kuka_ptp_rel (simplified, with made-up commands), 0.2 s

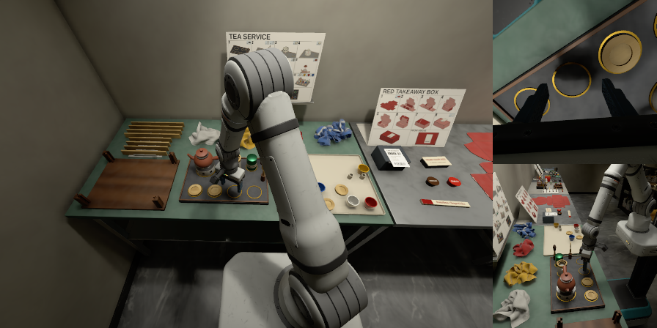R joints -29 41 117 1 23 55, 467 227 80, -1 0 -100, 46 89 0, 71. Torso joints 581. Base. Camera 0 152 806, 63 1 -78, 2 -100 0

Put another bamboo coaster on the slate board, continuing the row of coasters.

PTP_REL {A1 5.37, A2 -1.82, A3 4.73, A4 -0.17, A5 -2.94, A6 -6.55}
